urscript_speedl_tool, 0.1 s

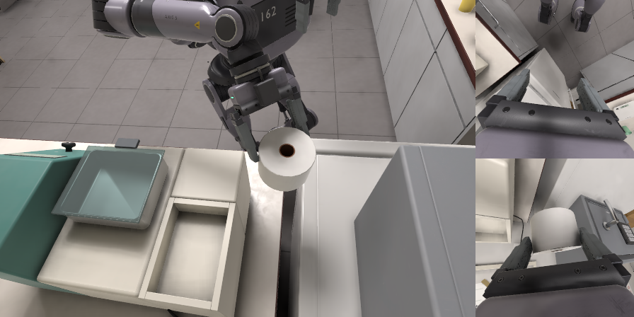R 26 407 310, 28 78 -56, 90 -1 43, 93. L 152 391 677, 0 100 0, 81 0 59, 94. Camera 648, -10 82 56, 99 12 0

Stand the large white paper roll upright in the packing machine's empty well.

speedl(in_tool([-0.053, -0.181, -0.003, 0.40, 0.01, 0.50]), a=5) # right
rq_move(27) # right
speedl(in_tool([0.000, 0.000, 0.000, 0.00, 0.00, 0.00]), a=5) # left
rq_move(0) # left
